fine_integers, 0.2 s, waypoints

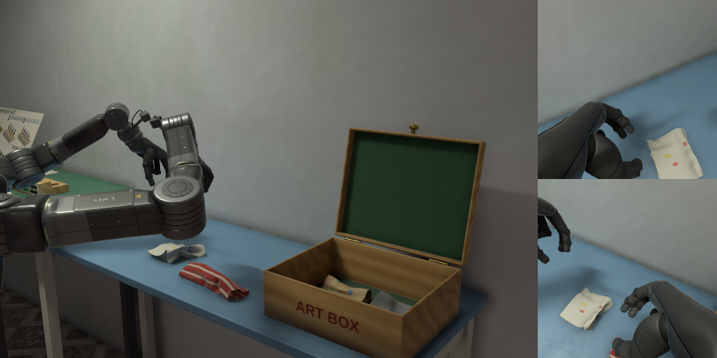R 574 -153 214, -13 34 -93, 99 -1 -14, 38, tips 15 20 125, 24 73 126, 6 74 125, -10 40 66, -21 39 59. L 656 49 203, -16 -34 -92, -99 0 17, 38, tips 15 -21 125, 24 -73 126, 6 -74 126, -10 -40 66, -21 -39 59. Base. Camera -375 -1229 615, 74 62 -25, 64 -77 -1
57382,-15329,21357,-20055,-19469,-2090,3835,1468,2014,12462,2364,7343,12579,636,7355,12506,-967,4043,6647,-2138,3885,5935,65566,4882,20294,19837,-19297,1799,3791,1492,-2067,12459,2365,-7345,12574,627,-7372,12581,-1003,-3980,6596,-2119,-3912,5917,0,0,0

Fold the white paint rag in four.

57401,-15398,21340,-20038,-19452,-2115,3846,1486,2034,12502,2363,7336,12581,713,7331,12530,-970,4049,6678,-2087,3900,5916,65583,4825,20285,19854,-19307,1771,3805,1505,-2074,12461,2361,-7355,12587,624,-7365,12585,-1009,-3978,6606,-2087,-3917,5923,-95,2811,5
